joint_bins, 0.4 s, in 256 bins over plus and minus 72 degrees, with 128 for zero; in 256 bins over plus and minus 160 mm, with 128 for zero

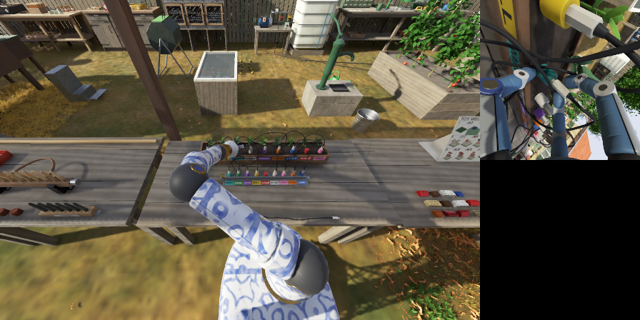R joints -64 66 -51 96 -18 8 88, 666 168 135, 71 -31 -63, 57 -26 78, 36, tips 0 -47 147, 15 6 145, -14 6 145. Torso joints 586. Base. Head 0 51. Camera 16 151 824, 63 0 -78, 0 -100 0

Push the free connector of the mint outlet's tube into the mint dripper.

173 104 178 106 135 167 97 49 128 136 128 124 126 126 132 126 127 128 128 128 128 128 128
